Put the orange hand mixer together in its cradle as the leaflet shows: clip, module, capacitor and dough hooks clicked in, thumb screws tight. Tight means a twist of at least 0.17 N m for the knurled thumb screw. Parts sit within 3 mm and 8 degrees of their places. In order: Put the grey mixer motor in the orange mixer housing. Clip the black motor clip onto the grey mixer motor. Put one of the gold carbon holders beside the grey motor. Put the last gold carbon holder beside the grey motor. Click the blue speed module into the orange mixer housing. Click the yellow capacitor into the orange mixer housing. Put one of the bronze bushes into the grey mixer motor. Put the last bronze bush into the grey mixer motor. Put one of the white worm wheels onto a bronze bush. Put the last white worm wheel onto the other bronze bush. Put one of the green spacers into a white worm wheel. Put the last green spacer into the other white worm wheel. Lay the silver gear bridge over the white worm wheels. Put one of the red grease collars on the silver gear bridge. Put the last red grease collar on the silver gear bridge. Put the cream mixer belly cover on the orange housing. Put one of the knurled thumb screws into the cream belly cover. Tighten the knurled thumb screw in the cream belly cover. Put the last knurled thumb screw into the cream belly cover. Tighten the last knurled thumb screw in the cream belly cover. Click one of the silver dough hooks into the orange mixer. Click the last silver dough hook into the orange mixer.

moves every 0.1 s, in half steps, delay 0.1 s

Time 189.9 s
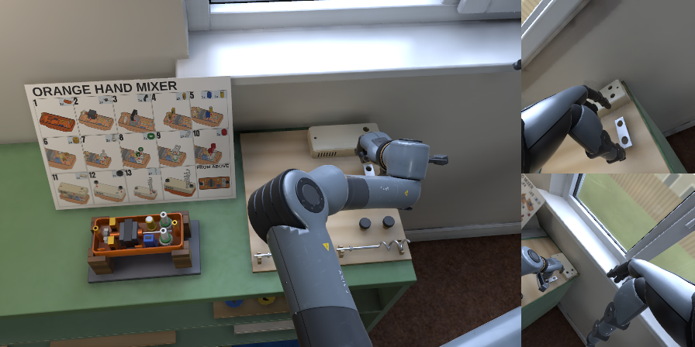C558 R629650394500600501460499592096t517487622i529606623m506607625r482607621e698663346 L574736406499600503523503403051t517499624i528409625m506456575r487460567e513649330

L499532498
L499536498499502498500
L497532500
L499530498
L502526499
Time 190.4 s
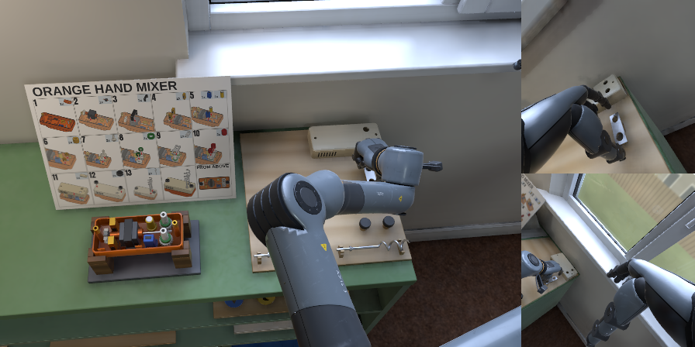C558 R629650394500600501460499592096t517487622i529606623m506607625r482607621e698663346 L573743406500600502522502402051t517499624i528409625m506456575r487460567e513654331

hold
L500504500
hold
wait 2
Lt500495500i500504500
Lt500490500i499510500
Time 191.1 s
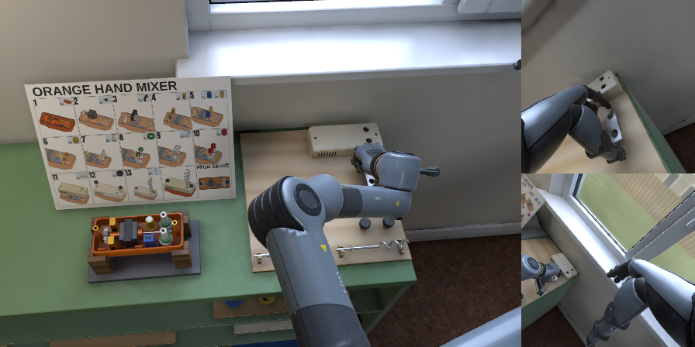C558 R629650394500600501460499592096t517487622i529606623m506607625r482607621e698663346 L574746406500600502522502402050t517499624i528409625m506456575r487460567e513657331

Lt500489500i499511500
Lt500498500i500502500r500500499
Lt500494500i499505500m500500497r500500497
Lt500490499i499510499
L497490500m500500497r500500497e497488497
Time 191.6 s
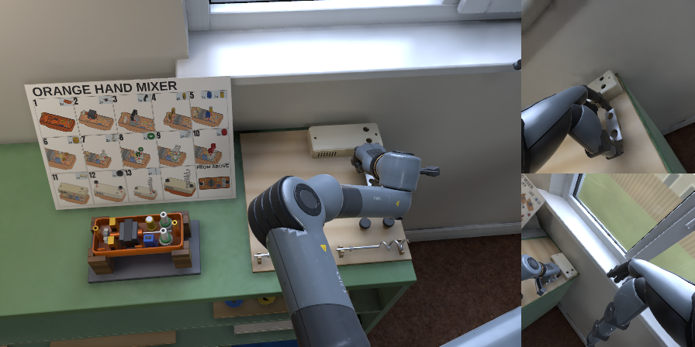C558 R629650394500600501460499592096t517487622i529606623m506607625r482607621e698663346 L574746406500600502522502402038t517491624i527417625m506456573r487460565e513657331

L496472498t501488499i499512499m500500497r500500497e495476494
L481462490502500499500t502487500i499512499m500500497r500500497e477470486
L456466480m500500497r500500497e453470474
L430474471500500497500m500500497r500500497e436472463
L413478465499500496500e425472451
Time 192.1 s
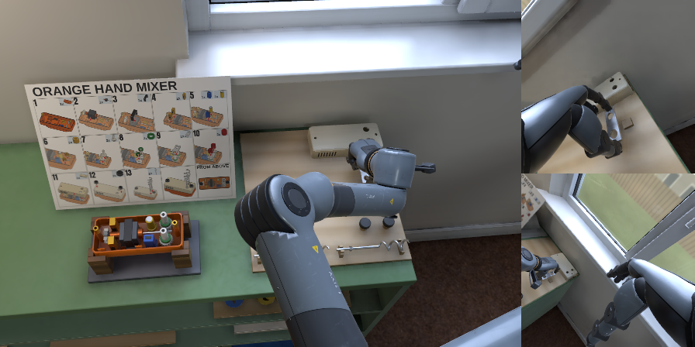C558 R629650394500600501460499592096t517487622i529606623m506607625r482607621e698663346 L567739403500600503521503402037t516490624i527418625m506456569r487460561e508651328

L406478460500500494500m500500497r500499497e420472440
L406476460500500494500e422474433
L403476460499500496500t503488499m500500497e428478427
L405476459499500496500m500499498r500499499e434480422
L405478459499500496500e441482418
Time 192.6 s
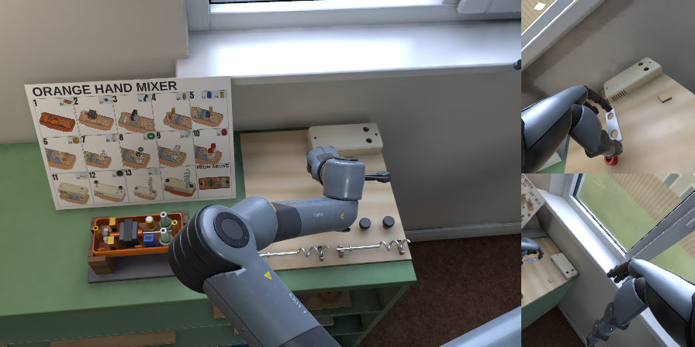C558 R629650394500600501460499591096t517487622i529606623m506607625r482607621e698663346 L542733393505600503522502402037t516490624i527418625m506456565r487458557e488644312

L405476461499500496500e449482415
L405478461499500496500e456486414
L406476460499500496500e462490411
L406476460499500496500e469490410
L405478461500500497500e479488412
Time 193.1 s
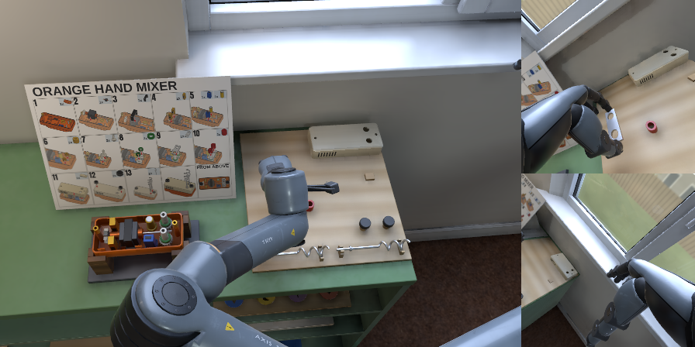C558 R629650394500600501460499592096t517487622i529606623m506607625r482607621e698663346 L516727382509600503522501402037t517490624i527418625m506455564r486458557e474640288

L405478461502500496500
L405478461500500494500e486504414
L405476461499500496500e491506420
L405476461499500496500e495510427
L403476460e499512432
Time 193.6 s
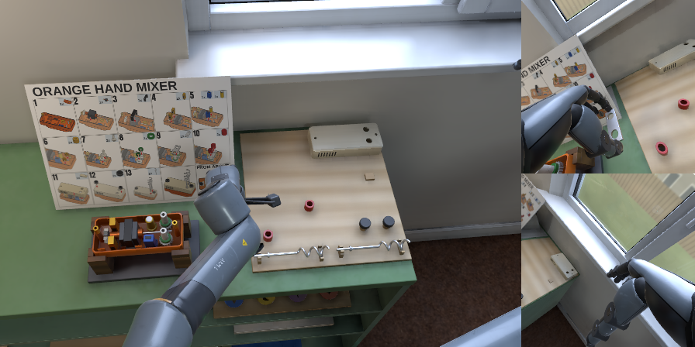C558 R629650394500600501460499592096t517487622i529606623m506607625r482607621e698663346 L490720372514599504522501402037t517490624i527418625m506455564r486458557e470640265

L405478459497500497500
L409478460499500496500
L417478466
L423482470499500498500
L434488473499500498500
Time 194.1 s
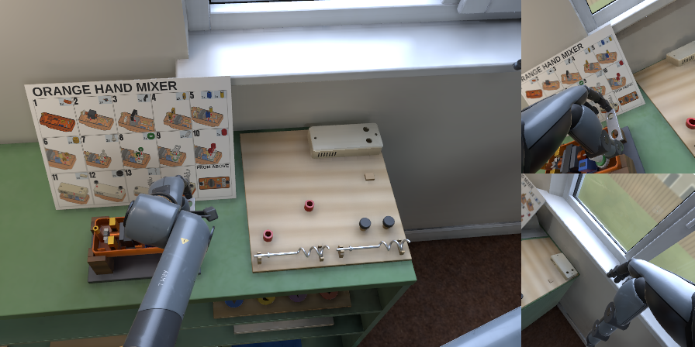C558 R629650394500600501460499592096t517487622i529606623m506607625r482607621e698663346 L466714362517598504522500402037t517490624i527418625m506455564r486458557e470643250

L446496478499500498500
L459506483
L472508490
hold
hold
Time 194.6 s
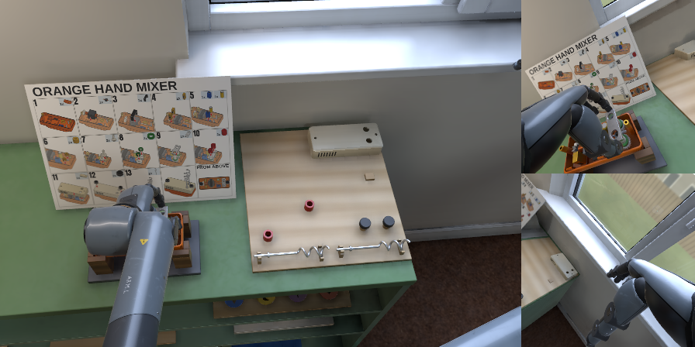C558 R629650394500600501460499592096t517487622i529606623m506607625r482607621e698663346 L455715357518598504522500402037t517490624i527418625m506455564r486458557e470644247

hold
hold
hold
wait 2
L500502500500500497500
L498506501502500496500
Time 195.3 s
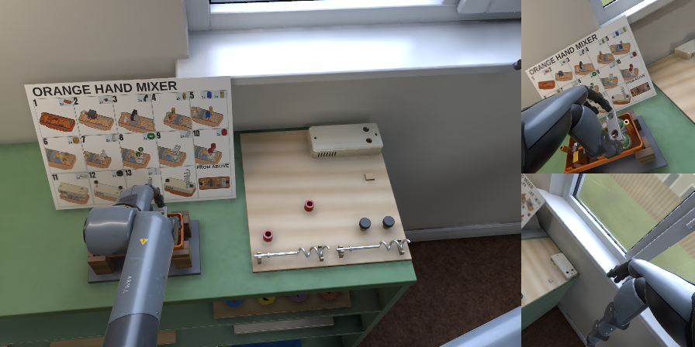C558 R629650394500600501460499592096t517487622i529606623m506607625r482607621e698663346 L455715357518598504522500402037t517490624i527418625m506455564r486458557e470644247

L500506503502500496500
L498506501
L500504500
L502504499
hold
